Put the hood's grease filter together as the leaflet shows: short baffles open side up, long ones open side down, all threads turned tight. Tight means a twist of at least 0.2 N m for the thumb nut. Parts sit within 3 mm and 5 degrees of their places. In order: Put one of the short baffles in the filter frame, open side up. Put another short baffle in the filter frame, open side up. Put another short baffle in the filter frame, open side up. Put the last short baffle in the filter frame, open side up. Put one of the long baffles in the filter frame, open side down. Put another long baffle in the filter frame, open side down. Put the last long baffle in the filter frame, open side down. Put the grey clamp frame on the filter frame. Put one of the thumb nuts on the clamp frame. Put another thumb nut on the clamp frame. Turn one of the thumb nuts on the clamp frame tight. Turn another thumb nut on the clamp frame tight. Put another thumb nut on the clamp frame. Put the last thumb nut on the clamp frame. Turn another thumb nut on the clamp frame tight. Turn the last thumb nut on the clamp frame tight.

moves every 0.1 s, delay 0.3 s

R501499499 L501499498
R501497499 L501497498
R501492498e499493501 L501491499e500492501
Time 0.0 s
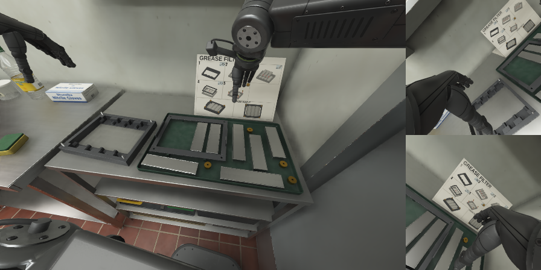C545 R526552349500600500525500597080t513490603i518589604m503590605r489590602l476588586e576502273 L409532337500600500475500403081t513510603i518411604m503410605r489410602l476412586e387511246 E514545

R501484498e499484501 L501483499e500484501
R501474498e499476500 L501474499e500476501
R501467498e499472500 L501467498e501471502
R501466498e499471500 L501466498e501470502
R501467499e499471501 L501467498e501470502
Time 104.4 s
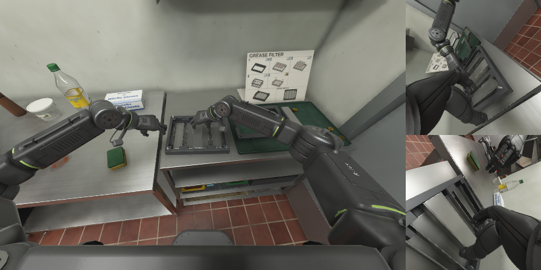C551 R499625366500594535400499503053t513506604i520572605m505572605r492534556l482533550e579578303 L451610343492594533403500475054t512494605i520428605m505428605r491466556l482467550e382574270 E500550

R575499493496522499500
R575499493497522499500e541490468
R577499493497523499500e539487467
R579499493498523499500
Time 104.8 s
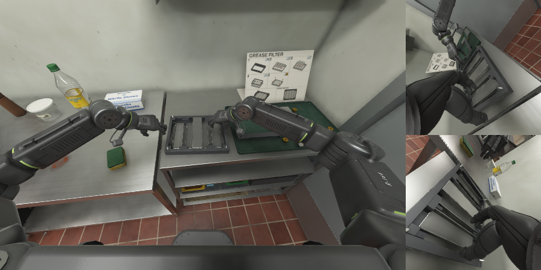C551 R524623364509595530404500529053t513506604i520572605m505572605r492534556l482533550e596577294 L450610343492594533403500475054t512494605i520428605m505428605r491466556l482467550e381574270 E500550

R580500492498523499500
R577499492499522499500
R575499493499522499500
R575499493500522499500
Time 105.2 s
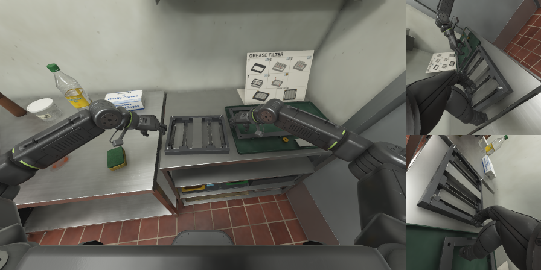C551 R548623362516596524414502551053t513506604i520572605m505572605r492534556l482533550e609573284 L450610343492594533403500475054t512494605i520428605m505428605r491466556l482467550e382574270 E500550

R577499493500522499500
R579499493500523499500
R580500492500523498500
R577499493501522498500
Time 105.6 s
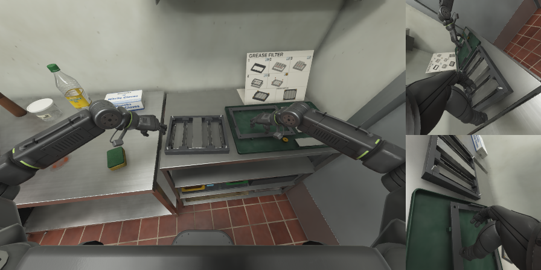C551 R569623360521596519427503568053t513506604i520572605m505572605r492534556l482533550e617570273 L450610343491594533403500475054t512494605i520428605m505428605r491466556l482467550e381574270 E500550

R575499493501521498500
R575499493502521498500
R577499493502521498500
R579499492503521498500e506490487
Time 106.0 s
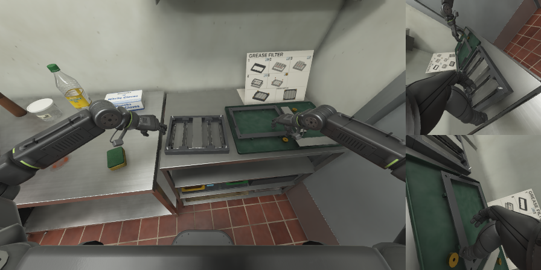C550 R596623358527596513448503585053t513506604i520572605m505572605r492534556l482533550e622567264 L450610343491594533403500475054t512494605i520428605m505428605r491466556l482467550e381574270 E500550

R579499492503521497500
R573501493503520497500
R564505493502518497500
R546512495501513498500
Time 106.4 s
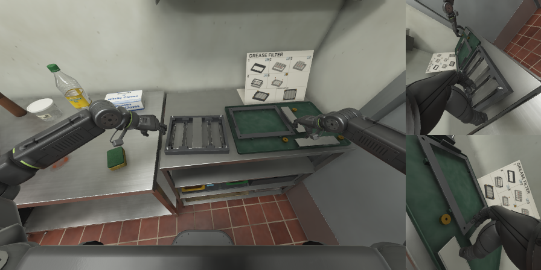C550 R620623356530595508468502595053t513506604i520572605m505572605r492534556l482533550e625564259 L450610343491594533403500475054t512494605i520428605m505428605r491466556l482467550e381574270 E500550

R528517496501508499500
R513518498
R504515498
R501510499
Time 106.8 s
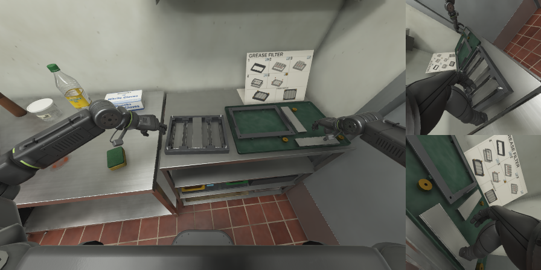C550 R641625354533594504488501599053t513506604i520572605m505572605r492534556l482533550e625563257 L450610343491594533403500475054t512494605i520428605m505428605r491466556l482467550e381574270 E500550

hold
hold
R499500499
hold
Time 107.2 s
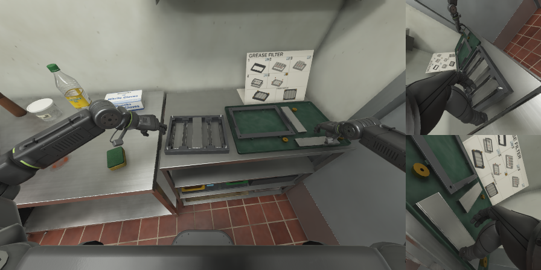C551 R645630353534594503491500600053t513506604i520572605m505572605r492534556l482533550e625565258 L450610343491594533403500475054t512494605i520428605m505428605r491466556l482467550e381574270 E500550

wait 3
R498499499
hold
R498498499
hold
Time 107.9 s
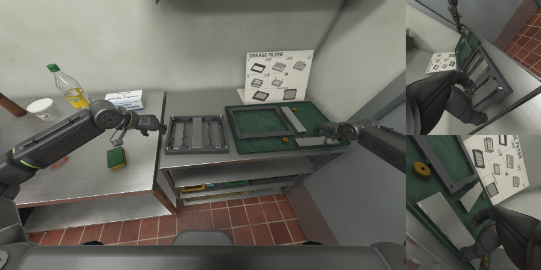C550 R645631353534594503491500600053t513506604i520572605m505572605r492534556l482533550e624566259 L450610343491594533403500475054t512494605i520428605m505428605r491466556l482467550e381574270 E500550

hold
R499499499
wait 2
R498503502
R498507504
R498510506
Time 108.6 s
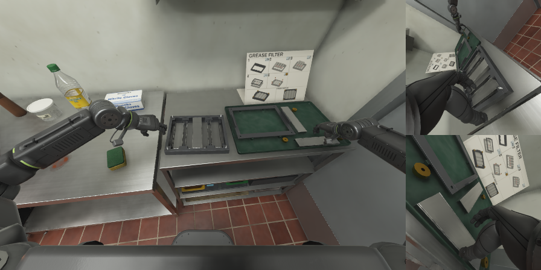C550 R645630353534594503491500600053t513506604i520572605m505572605r492534556l482533550e625565259 L450610343491594533403500475054t512494605i520428605m505428605r491466556l482467550e381574270 E500550

R498510505
R498510504
R499508501
R499507500
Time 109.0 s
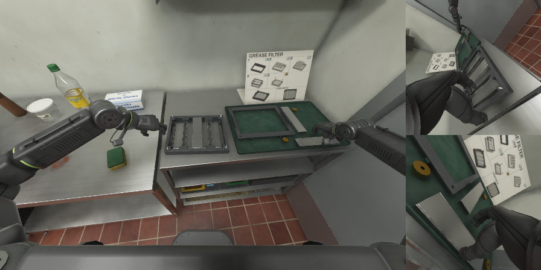C550 R644632355534594503491500600053t513506604i520572605m505572605r492534556l482533550e624567260 L450610343491594533403500475054t512494605i520428605m505428605r491466556l482467550e381574270 E500550

hold
R499502499
R499500500
R499500502
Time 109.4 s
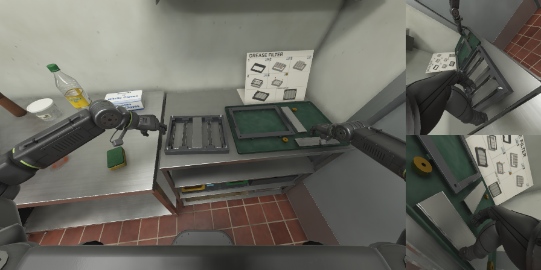C551 R644636356534594503491500600053t513506604i520572605m505572605r492534556l482533550e623568262 L450610343491594533403500475054t512494605i520428605m505428605r491466556l482467550e381574270 E500550

R499499505
R499499508
R498499509
hold
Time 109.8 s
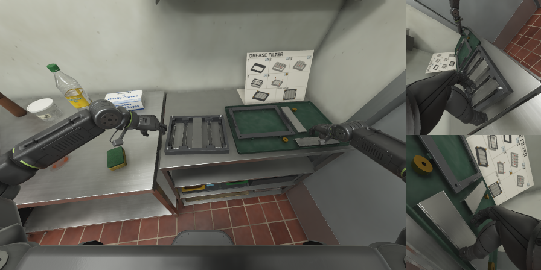C550 R644636356534594503491500600053t513506604i520572605m505572605r492534556l482533550e623569262 L450610343491594533403500475054t512494605i520428605m505428605r491466556l482467550e381574270 E500550

Rt500501500
R500497500
R500495499
R500495494t500502500
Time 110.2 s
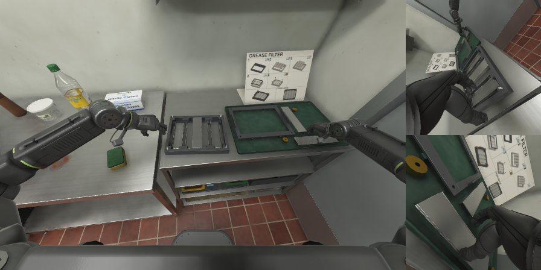C551 R644636359534594503491500600054t512505604i520572605m505572605r492534556l482533550e621570265 L450610343491594533403500475054t512494605i520428605m505428605r491466556l482467550e381574270 E500550

R500496490t500501500
R500500490
R500503493
R500505496
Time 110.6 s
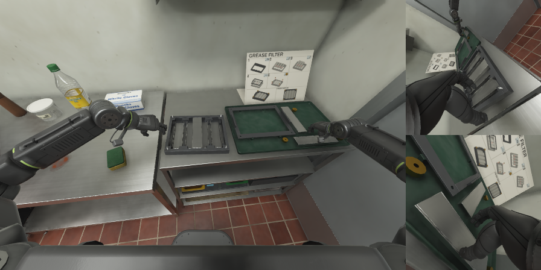C551 R644635358534594503491500600053t513506604i520572605m505572605r492534556l482533550e621569264 L450610343491594533403500475054t512494605i520428605m505428605r491466556l482467550e381574270 E500550

R500506498
R499506499
R499506499t500503500i500497500m500497500
R499504499t500505500i500495500m500495500
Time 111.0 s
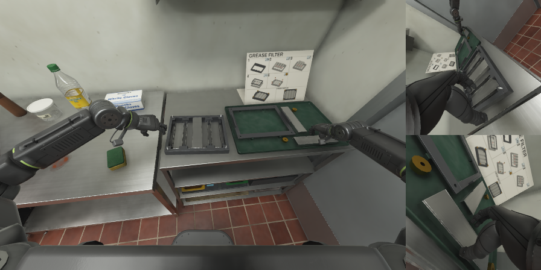C550 R644636356534594503491500600053t513507604i520572605m505572605r492534556l482533550e622569263 L450610343491594533403500475054t512494605i520428605m505428605r491466556l482467550e381574270 E500550

Rt500501500m500495500
Rt500499500i500495500m500495500
Rt500505500i500498500m500498500
Rt501516499i499495500m500495499r500500498l500500498
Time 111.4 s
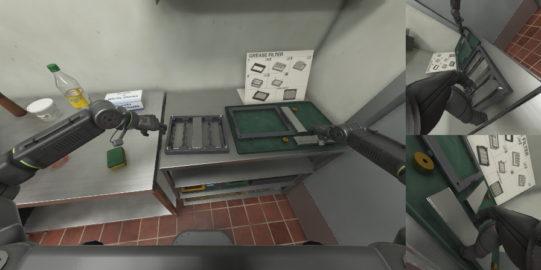C550 R644638356534594503491500600048t512509604i520569605m505569605r492534556l482533550e622570263 L450610343491594533403500475054t512494605i520428605m505428605r491466556l482467550e381574270 E500550

Rt502526496i499492499m500493498l501500498
Rt502525496i499490499m500491498r500500497
Rt502524495i499488498m500488497l501500498
Rr500500498
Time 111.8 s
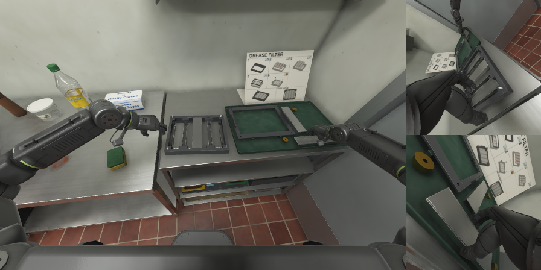C550 R644638356534594503491500600046t512509605i520568606m505568605r492534555l482533549e622570263 L450610343491594533403500475054t512494605i520428605m505428605r491466556l482467550e381574270 E500550

Rr500500498l500500498
R500494499r500500498l500500498
R500487499
R500475499r500500498l500500498
R498465499
R489460499500497500500r500500498l500501498
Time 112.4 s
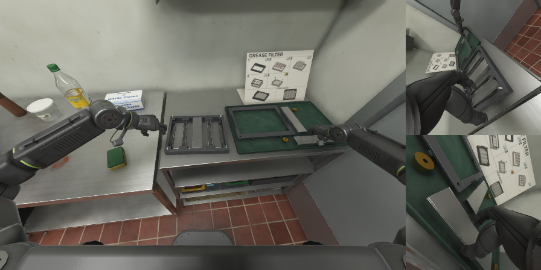C551 R644638356534594503491500600044t513511604i520568605m505568605r492534551l482533546e622570263 L450610343491594533403500475054t512494605i520428605m505428605r491466556l482467550e381574270 E500550

R477462500499493500500
R456471502499487500500
R436482503498481500500r499501499l500501499
R423490504498477500500
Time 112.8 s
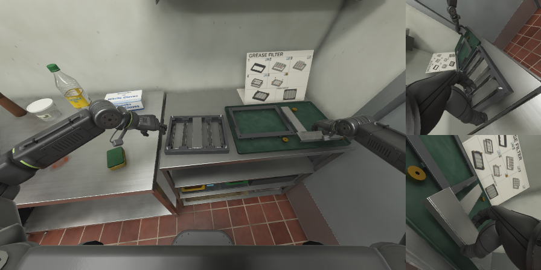C551 R643628356534594503490500599044t513511604i520568605m505568605r492534549l482533544e623567261 L450610343491594533403500475054t512494605i520428605m505428605r491466556l482467550e381574270 E500550

R418494505498474501500e496501511
R417495505498474501500e494502515
R416496505498474501500r500501499
R416496504499474500500
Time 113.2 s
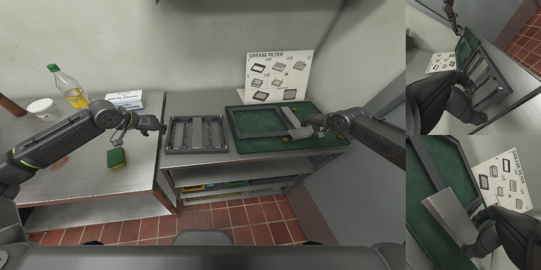C551 R624622358533594508471502596044t513511604i520568605m505568605r491535548l482535543e624565260 L450610343491594533403500475054t512494605i520428605m505428605r491466556l482467550e381574270 E500550

R416497504500473500500
R417497504501473500500
R417497504501473500500
R417496504502473500500
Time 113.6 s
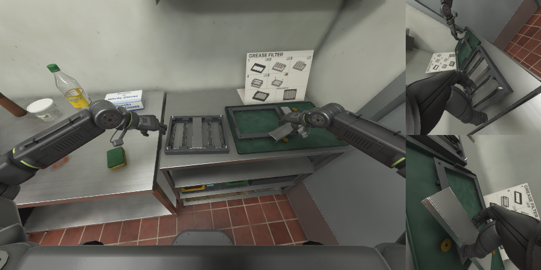C551 R599622360530594515445504584044t513511604i520568605m505568605r491535547l482535543e622566264 L450610343491594533403500475054t512494605i520428605m505428605r491466556l482467550e381574270 E500550

R418496504502473500500e477509534
R418496504502473500500e474508535
R418497504503473500500e470508537
R418496504504473500500
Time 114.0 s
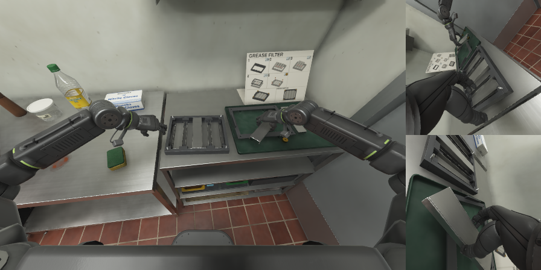C551 R573621363524594524424503564044t513511604i520568605m505568605r491535547l482535543e618569272 L450610343491594533403500475054t512494605i520428605m505428605r491466556l482467550e381574270 E500550

R418497504504473501500
R416496504505472501500
R414496504505471501500
R419499504506473500500
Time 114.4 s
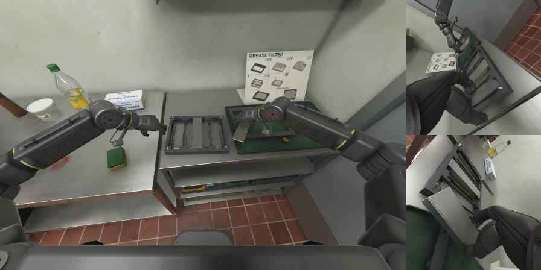C551 R547620365516593533408502540044t513511604i520568605m505568605r491535547l482535543e609572283 L450610343491594533403500475054t512494605i520428605m505428605r491466556l482467550e382574270 E500550

R428502503505476500500
R448510502504482500500
R467516501e474508512
R484518499502494501500
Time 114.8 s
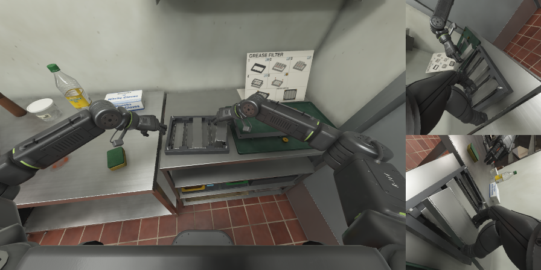C551 R521620367505591541401501511044t513511604i520568605m505568605r491535547l482535543e596575295 L450610343491594533403500475054t512494605i520428605m505428605r491466556l482467550e382574270 E500550

R493516499
hold
R500505499
R501501498500500500500
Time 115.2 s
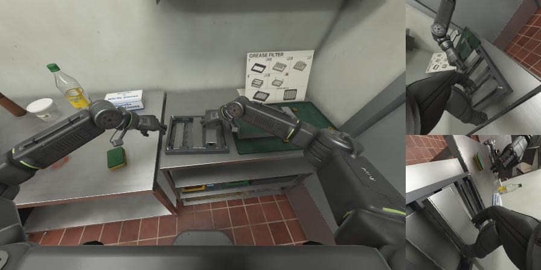C551 R510624368499590543400500498044t513511604i520568605m505568605r491535547l482535543e587578300 L450610343491594533403500475054t512494605i520428605m505428605r491466556l482467550e382574270 E500550

hold
hold
hold
hold
R500499499
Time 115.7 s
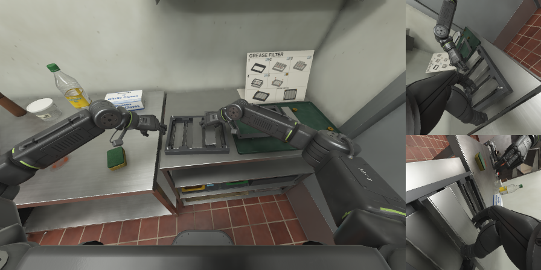C551 R509626368499590544400500497044t513511604i520568605m505568605r491535547l482535543e586579299 L450610343491594533403500475054t512494605i520428605m505428605r491466556l482467550e382574270 E500550

hold
R501499499500499502500
R501501498
R502504498
R501507498
R501510499
R500510498
